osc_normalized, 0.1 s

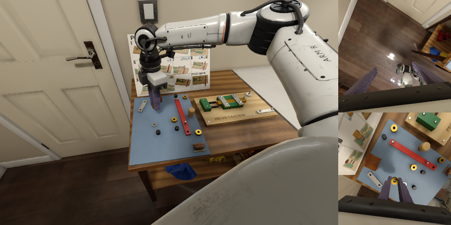R 519 -185 71, 0 0 -100, -100 -3 0, 24. L 347 350 190, 0 0 -100, 33 -94 0, 128. Base. Head -29 46. Camera 140 -39 439, 61 -34 -72, -49 -87 0

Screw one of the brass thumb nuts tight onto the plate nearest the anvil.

[-0.029, -0.117, 0.048, 0.004, -0.011, 0.136, 0.84, 0.000, 0.000, 0.000, 0.000, 0.000, 0.000, -1.00, 0.000, 0.000, 0.000, 0.000, 0.000]
